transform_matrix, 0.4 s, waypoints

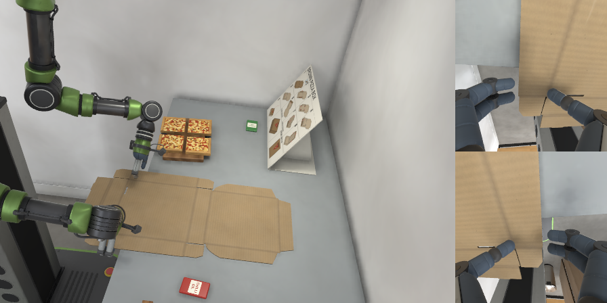R 289 -107 831, -15 11 -98, -3 -99 -10, 46, tips 0 -32 130, 12 31 130, -12 31 131. L 293 205 830, -16 -11 -98, 0 -99 11, 46, tips 0 32 130, 12 -31 131, -12 -31 131. Base. Camera 599 -809 1828, 1 77 -64, 99 6 9
right matrix: 0.988 -0.034 -0.152 0.289 -0.018 -0.994 0.108 -0.107 -0.154 -0.104 -0.983 0.831; gripper: 0.046; thumb: 0.000 -0.032 0.130; index: 0.012 0.031 0.130; middle: -0.012 0.031 0.131
left matrix: 0.988 0.004 -0.156 0.293 -0.013 -0.994 -0.106 0.205 -0.156 0.107 -0.982 0.830; gripper: 0.046; thumb: 0.000 0.032 0.130; index: 0.012 -0.031 0.131; middle: -0.012 -0.031 0.131
base: 0.000 0.000 0.000

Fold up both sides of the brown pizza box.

right matrix: 0.993 -0.045 -0.109 0.287 -0.018 -0.972 0.234 -0.107 -0.117 -0.230 -0.966 0.821; index: 0.012 0.032 0.131; middle: -0.012 0.032 0.131
left matrix: 0.992 0.012 -0.123 0.292 -0.017 -0.973 -0.231 0.206 -0.123 0.231 -0.965 0.819; thumb: 0.000 0.033 0.130
